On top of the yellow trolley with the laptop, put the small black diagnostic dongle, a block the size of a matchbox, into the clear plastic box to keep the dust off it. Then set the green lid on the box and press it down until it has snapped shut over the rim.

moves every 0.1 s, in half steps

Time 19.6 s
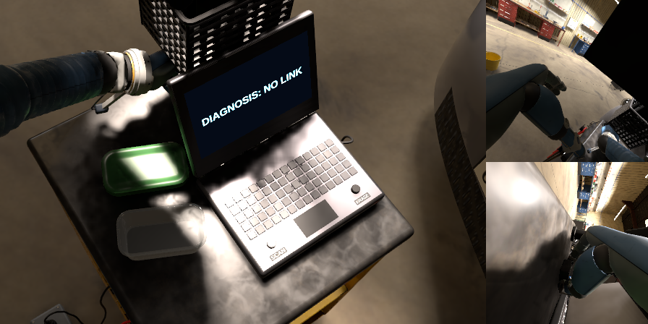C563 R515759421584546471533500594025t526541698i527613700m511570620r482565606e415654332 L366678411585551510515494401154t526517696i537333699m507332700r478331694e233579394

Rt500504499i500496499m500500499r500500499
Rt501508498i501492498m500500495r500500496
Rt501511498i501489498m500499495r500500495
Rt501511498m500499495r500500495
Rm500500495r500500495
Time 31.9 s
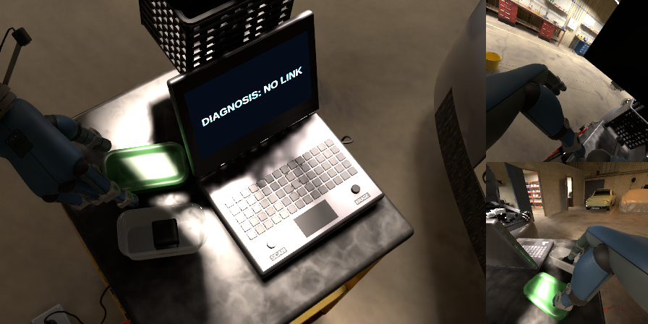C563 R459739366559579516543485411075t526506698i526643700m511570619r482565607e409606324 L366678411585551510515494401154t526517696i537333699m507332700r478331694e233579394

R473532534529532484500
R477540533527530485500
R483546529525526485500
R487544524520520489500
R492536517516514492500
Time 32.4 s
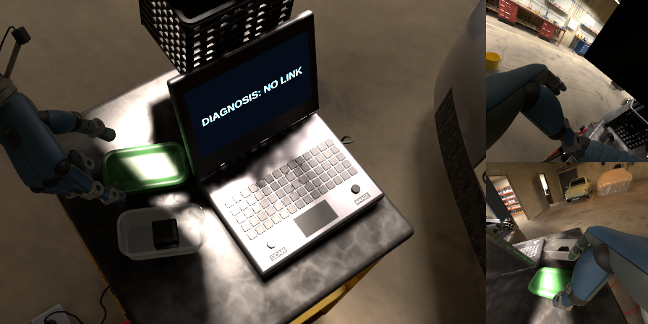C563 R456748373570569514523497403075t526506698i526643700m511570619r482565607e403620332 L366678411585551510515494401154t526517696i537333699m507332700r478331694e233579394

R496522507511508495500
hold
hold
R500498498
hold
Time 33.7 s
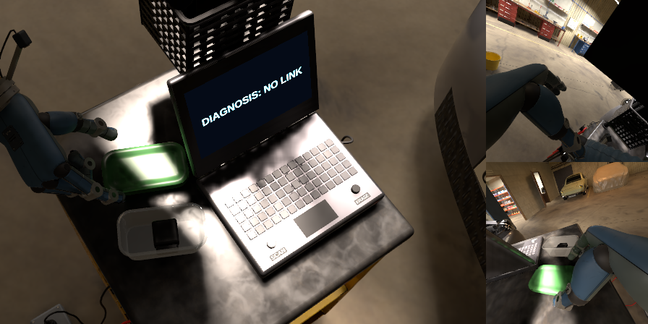C563 R456750374572568515521500402075t526506698i526643700m511570619r482565607e403624333 L366678411585551510515494401154t526517696i537333699m507332700r478331694e233579394

R514508499t500501500i500499500
R525520500t501507500i501494500m500500497r500500497
R532530502t500502500i500498500m499500500r500500499
R527534501500498500500t500509500i500492500m500500497r500500497
R521532501t500497500i500503500m500500502r500500502
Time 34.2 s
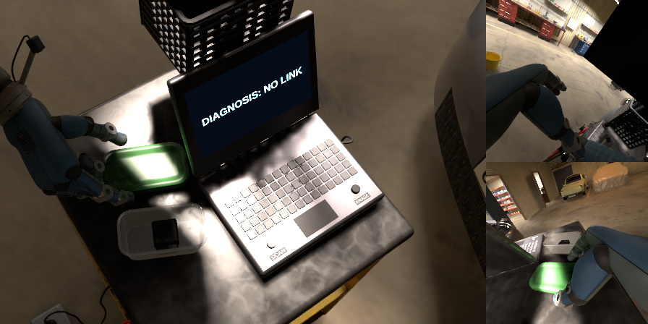C563 R460755375572568515520500402065t526512698i526637700m511570617r482565604e404628334 L366678411585551510515494401154t526517696i537333699m507332700r478331694e233579394

R515528500500498500500t500497500
hold
R503508497
hold
hold
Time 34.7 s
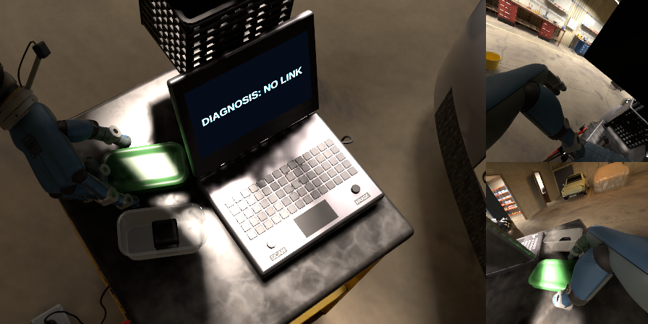C563 R461758375572568515521500402072t526508698i527642700m511570620r482565607e405632334 L366678411585551510515494401154t526517696i537333699m507332700r478331694e233579394

hold
Rt500503500i500497500
Rt500504500i500496500
Ri500496500
Rt500504500i500496500
Ri500496500
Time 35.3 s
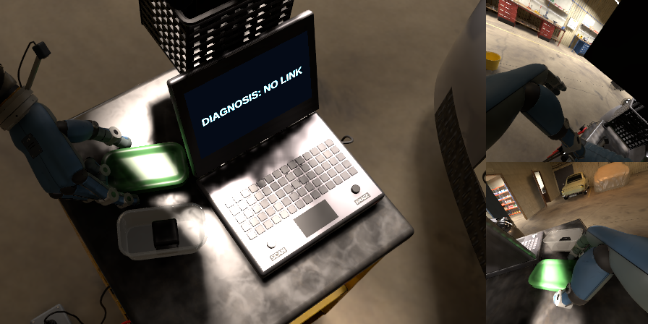C563 R461758375572568515521500402066t526512698i527638700m511570620r482565607e405632334 L366678411585551510515494401154t526517696i537333699m507332700r478331694e233579394

Rt500503500i500496500
Rt500503500i500496500
Rt500499500i500501500
Rt500508500i500492500m500500498r500500498
Rt501518499i501482499m500499495r500500495
Rt501526498i502474498m500499495
Rm500500495r500500495
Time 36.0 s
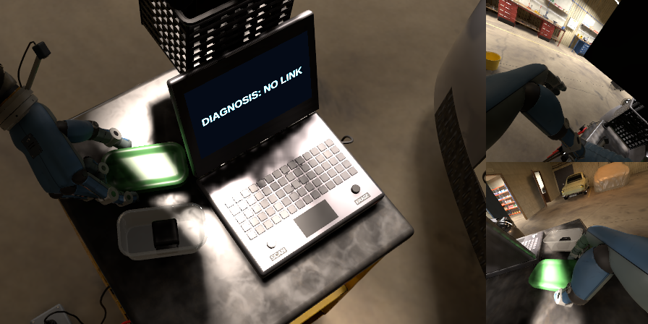C563 R461758375572568515521500402059t526516698i526633700m511569615r482565602e405632334 L366678411585551510515494401154t526517696i537333699m507332700r478331694e233579394

Rt501527497i503473497m500500495r500500495
Rm500500495
Rm500500495r500501496
Rm500500495r500501496
Rm500500495r500501496
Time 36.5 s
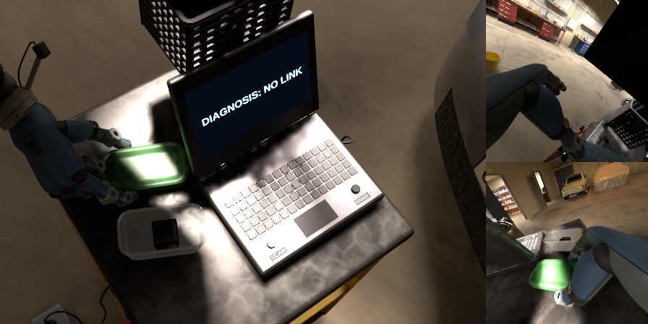C563 R461758375572568515521500402059t526516698i527633700m511570606r482566595e405632334 L366678411585551510515494401154t526517696i537333699m507332700r478331694e233579394

R496484493500500502500m500500495r500501496
R484462485500500506500
R479436472498500509500m500502497r500502497
R480418460497500511500e512420472
R490412445497502511500
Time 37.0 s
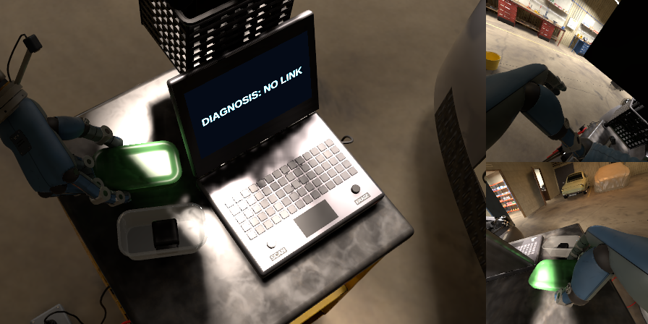C563 R458749371568571516522500402060t526516698i527632700m511572601r481568590e406622331 L366678411586551510515494401154t526517696i537333699m507332700r478331694e233579394

R506416433495504512500
R522428422495508512500
R539440418495508512500
R554452418495508512500
R564462420495506512500
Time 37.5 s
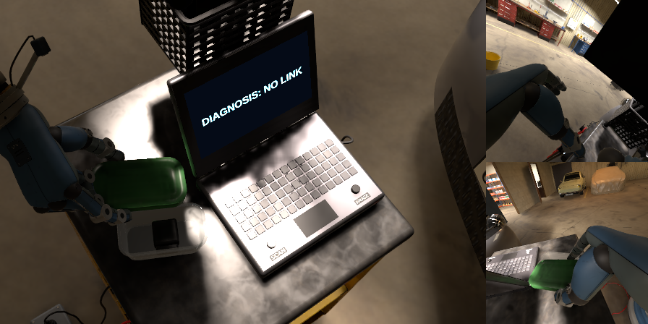C563 R463737356563577512519500402060t526516698i527632700m511572601r481568590e414604319 L366678411586551510515494401154t526517696i537333699m507332700r478331694e233580394

R569472423495506514500
R570480427495504514500
R562488435496504516500
R552496444496504516500
R537498460497502511500
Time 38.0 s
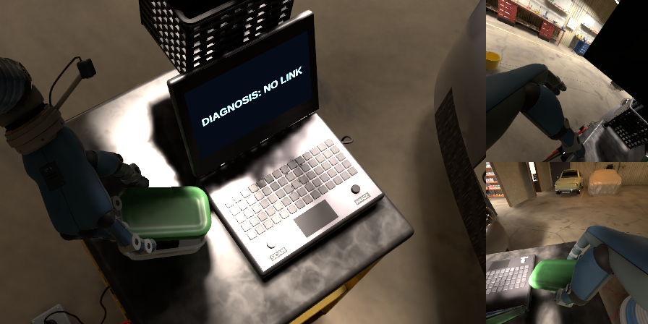C563 R475735342554584509517500402060t526516698i527632700m511572601r481568590e427598305 L366678411586551510515494401154t526517696i537333699m507332700r478331694e233580394

R521498476
hold
R501496496500502500500
hold
hold
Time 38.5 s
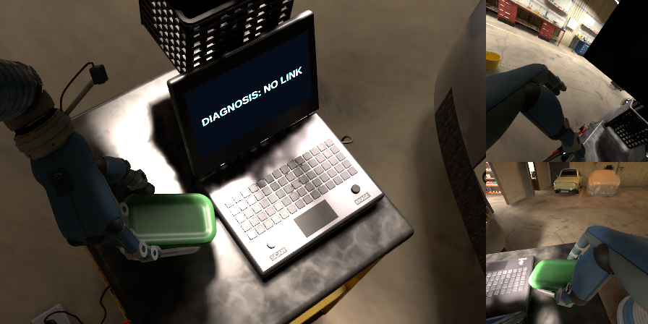C563 R477735341552585509517500401060t526516698i527632700m511572601r481568590e430597302 L366678411585551510515494401154t526517696i537333699m507332700r478331694e233580394

R496506499499502496500
R494516500
R494524500499502496500
R496524499
R493516498
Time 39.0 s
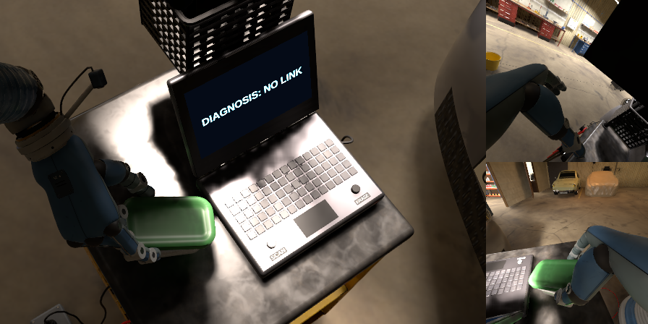C563 R477738341554584507516499401060t526516698i527632700m511572601r481568590e430600305 L366678411585551510515494401154t526517696i537333699m507332700r478331694e233579394

R489508497
R486502495
R484498496500500500500
R484498496t502527498r500501500
R485498498
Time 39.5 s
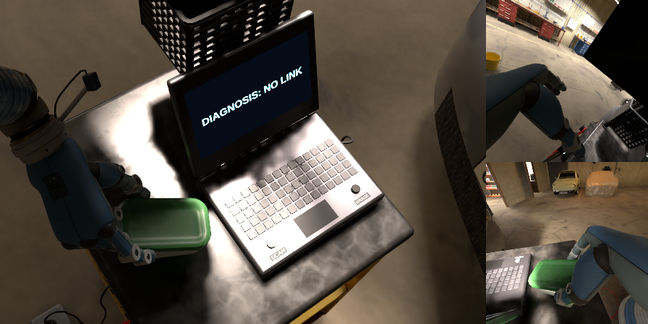C563 R474740340554584508516499401060t526516698i527632700m511572601r481568590e429601306 L366678411585551510515494401154t526517696i537333699m507332700r478331694e233579394

R484504496500500494500
R484510496501500489500
R486516495502500485500
R487516497504500483500
R489516497504500483500
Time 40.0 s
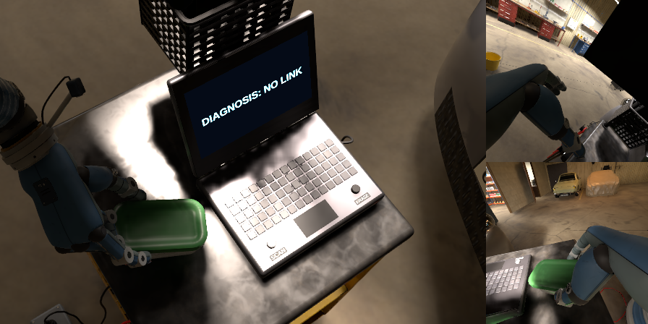C563 R472742340561579509515499401060t526516698i527632700m511572601r481569590e425603311 L366678411585551510515494401154t526517696i537333699m507332700r478331694e233579394

R489516497504500483500
R491516496502500483500
R491514496502500485500
R491514496502500485500
R493512496503500487500
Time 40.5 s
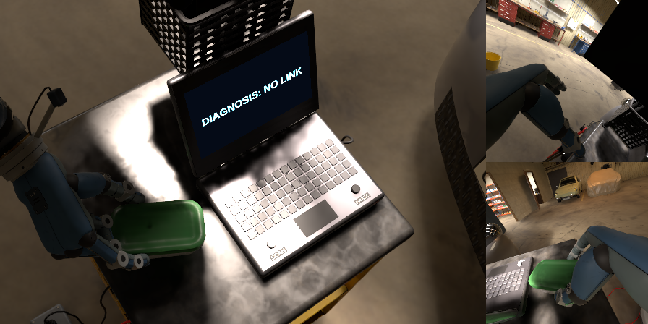C563 R471746340570571510515499401060t526516698i527632700m511572601r481569590e420608318 L366678411585551510515494401154t526517696i537333699m507332700r478331694e233579394

R493510498503500489500
R495510497502500491500
R497510497
R497512497
R500512498
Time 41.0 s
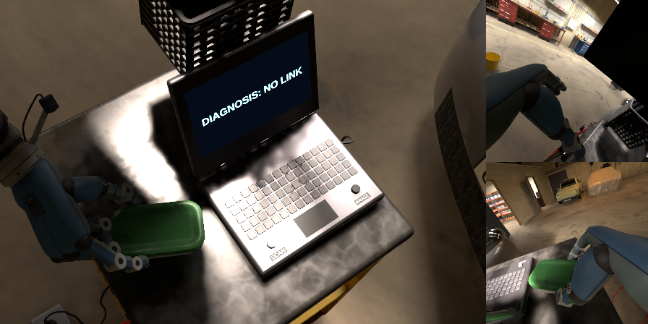C563 R471748340573567510515499401060t526516698i527632700m511572601r481569590e417612322 L366678411585551510515494401154t526517696i537333699m507332700r478331694e233579394

R500514498
R499516496
R499518496
hold
hold
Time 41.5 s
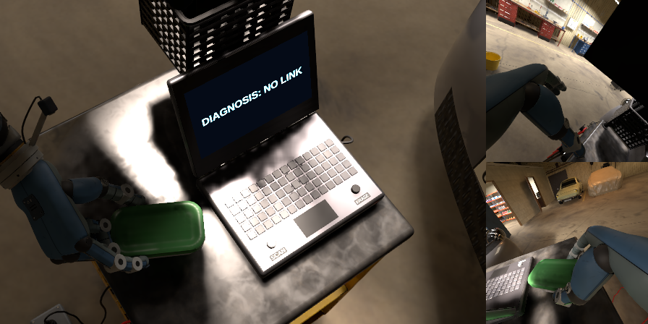C563 R470749340574567511515499401061t530515698i528632700m511572601r481569590e417613323 L366678411586551510515494401154t526517696i537333699m507332700r478331694e233580394

R501504498e496512507
R501496498e497502503
R501488498
R500480498
R499478496
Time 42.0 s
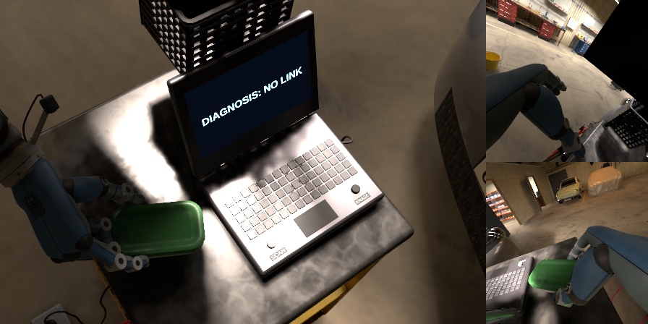C563 R471748340573567511515499401061t527515698i527632700m511572601r481569590e416612322 L366678411585551510515494401154t526517696i537333699m507332700r478331694e233580394

R499476496
hold
hold
R500496498500500498500t503528498
hold
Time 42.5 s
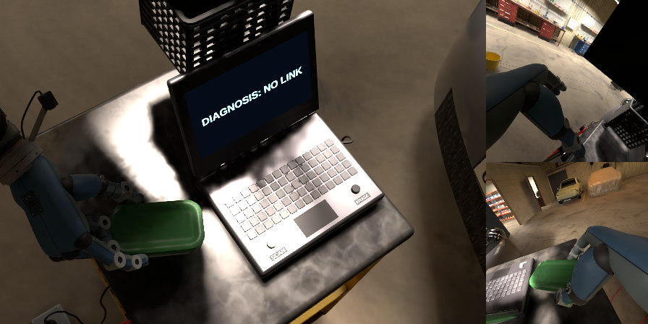C563 R471746340573567510515499401061t527515698i527632700m511572601r481569590e416609321 L366678411585551510515494401154t526517696i537333699m507332700r478331694e233579394

hold
hold
hold
R485492516501500498500
R472488536501498496500
R455484559501496496500
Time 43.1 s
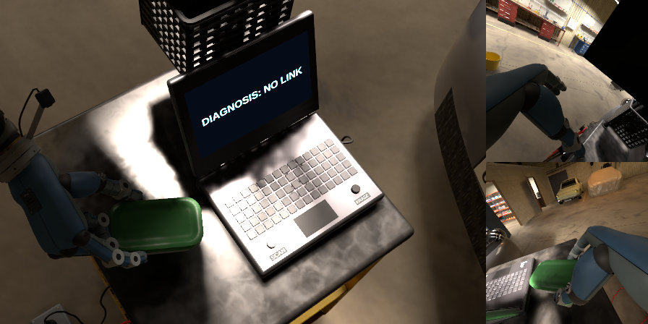C563 R469745342574567511516499401061t527515698i527632700m511572601r481569590e414610323 L366678411585551510515494401154t526517696i537333699m507332700r478331694e233579394

R445482570499496496500
R441482583501494496500
R440484596501494496500
R443486609501494496500
R452490619
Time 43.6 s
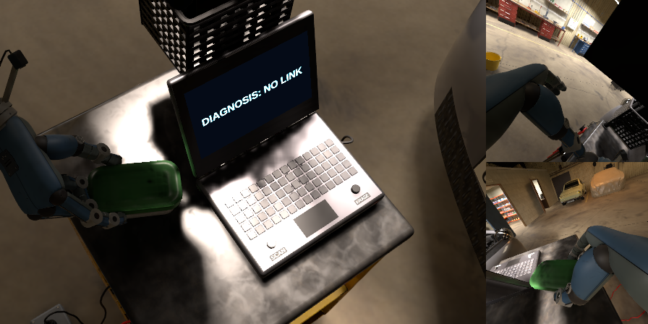C563 R458742360575565512518497402061t527515698i527632700m511572601r481569590e405614329 L366678411585551510515494401154t526517696i537333699m507332700r478331694e233579394

R470492627501494498500t504528497
R490496631
R514496629
R535500623
R553506612505496497500
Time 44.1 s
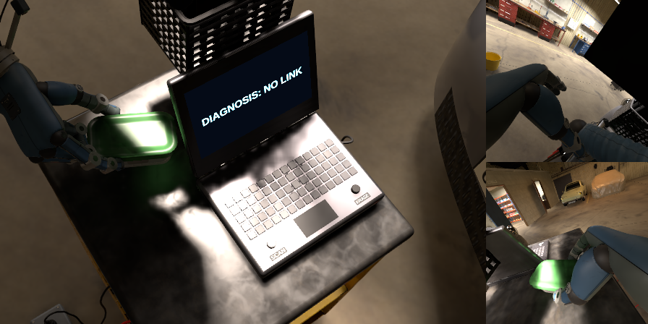C563 R456742387575565511518496402061t529515698i527632700m511572601r481569590e398630336 L366678411585551510515494401154t526517696i537333699m507332700r478331694e233579394

R560514600
R559522580505494495500
R550524560
R539524540
R527518524
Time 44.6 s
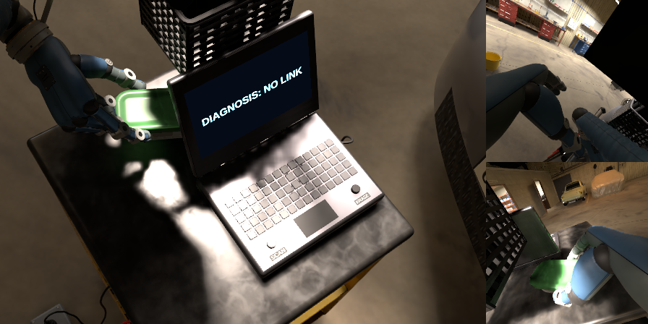C563 R467746403575565511517496402061t529515698i527632700m511572601r481569590e396652340 L366678411585551510515494401154t526517696i537333699m507332700r478331694e233579394

R517510512
hold
hold
hold
hold
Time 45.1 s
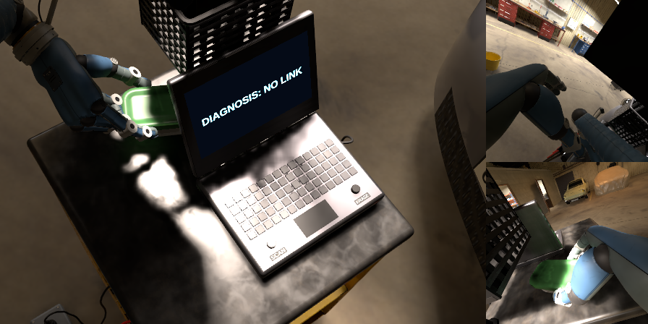C563 R469748406576563514520497402061t529515698i527632700m511572601r481569590e396655340 L366678411585551510515494401154t526517696i537333699m507332700r478331694e233579394

hold
hold
hold
R500494492
hold
hold
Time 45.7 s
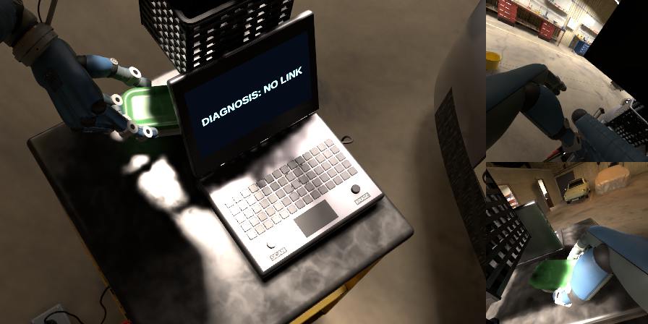C563 R469748405576563514520497402061t529515698i527632700m511572601r481569590e396654340 L366678411585551510515494401154t526517696i537333699m507332700r478331694e233579394

R500496494t501528498
hold
hold
Rt501514499i501487499
Rt501500500i500500501
Rt500499500i500501500
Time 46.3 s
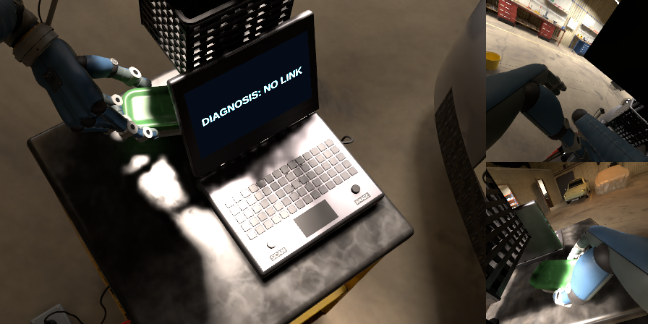C563 R469748405576563514520497402063t529514698i526634700m511572601r481569590e396654340 L366678411585551510515494401154t526517696i537333699m507332700r478331694e233579394

Rt500497500i500502500
Rt500497500i500503500
Rt500493500i501508500m500499505r500498504
Rt499494500i500508500m500498511r500497509
Rt498496500i500505500m500497512r500496510
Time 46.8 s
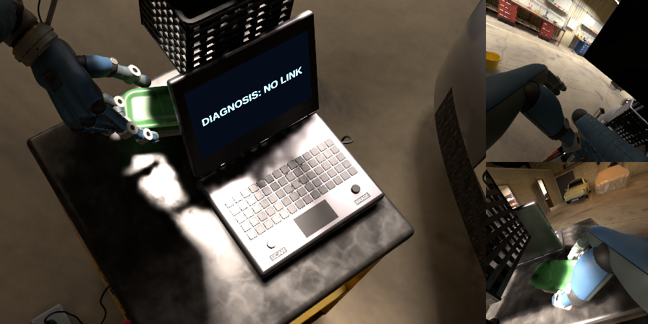C563 R469748405576563514520497402073t528507698i527642700m511570609r482566597e396654340 L366678411585551510515494401154t526517696i537333699m507332700r478331694e233579394

Rm500500510r500498510
Rm500501507r500499507
R497486495m500501505r500500505
R490468492m500500504
R484448485
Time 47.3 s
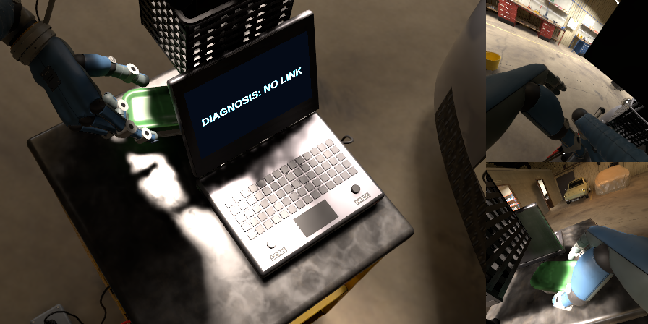C563 R468746405576563514520497402074t527506698i527643700m511570619r482565606e396652340 L366678411585551510515494401154t526517696i537333699m507332700r478331694e233579394

R476434471500496502500e500422498
R474436453500494502500
R474448430500490502500
R476460415499488502500
R477466401499486502500
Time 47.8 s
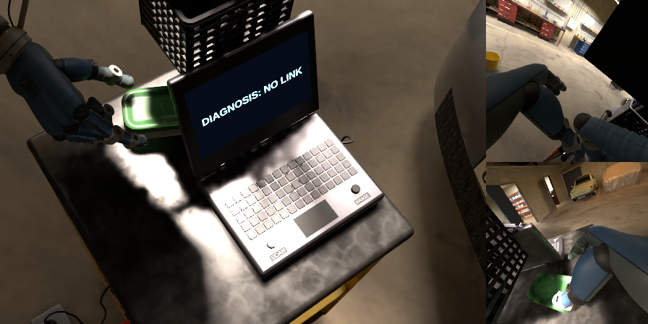C563 R463735395575563521529499404074t527506698i527643700m511570620r482565606e398627336 L366678411586551510515494401154t526517696i537333699m507332700r478331694e233579394

R474468391497486503500
R474468389496486501500
R475472393496488501500
R479476410496492501500
R484480430497494503500
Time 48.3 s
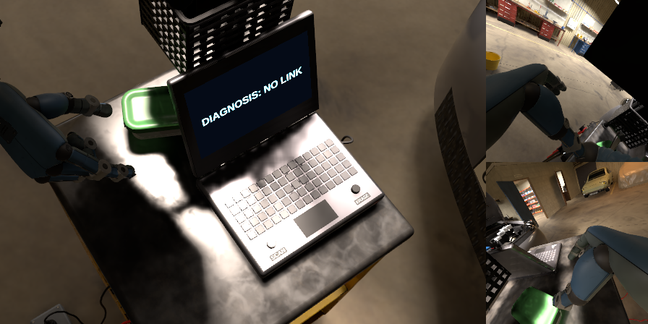C563 R458730375572563531540499408074t527506698i527643700m511570620r482565606e398606328 L366678411586551510515494401154t526517696i537333699m507332700r478331694e233580394

R491488455
hold
R499496490
hold
hold
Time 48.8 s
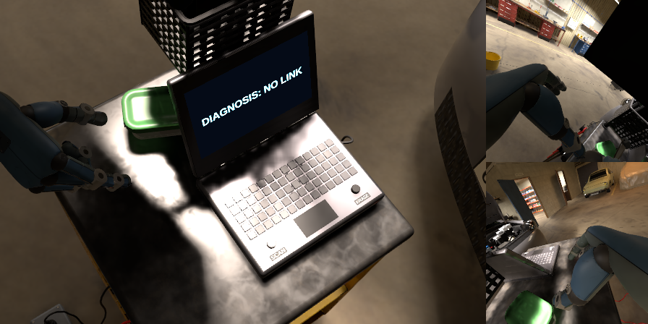C563 R457729371571564530541498409074t527506698i527643700m511570620r482565606e399602325 L366678411585551510515494401154t526517696i537333699m507332700r478331694e233580394

hold
hold
hold
hold
R500498498
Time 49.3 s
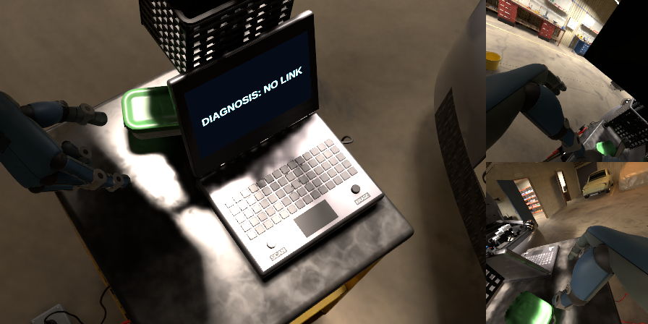C563 R457729371571564530540498408074t527506698i527643700m511570620r482565606e399602326 L366678411585551510515494401154t526517696i537333699m507332700r478331694e233579394

hold
R500498498
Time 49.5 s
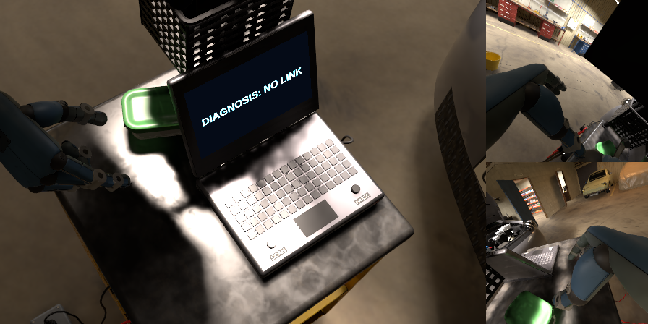C563 R457729371571564530540498408074t527506698i527643700m511570620r482565606e399602326 L366678411585551510515494401154t526517696i537333699m507332700r478331694e233579394

hold
hold
hold
hold
hold
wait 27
done
